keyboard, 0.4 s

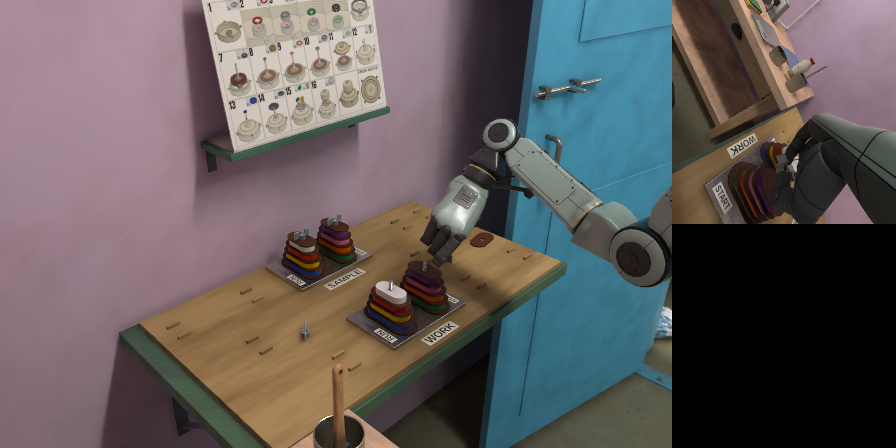R 196 638 1067, -32 93 18, -50 0 -87, 4, tips 22 39 129, 24 71 131, 8 53 81, -13 50 72. Base. Camera 777, -1 46 89, 100 2 0

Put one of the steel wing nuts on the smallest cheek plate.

> a14 f2 w11 q2 l1 x4 B 1 0 0.0
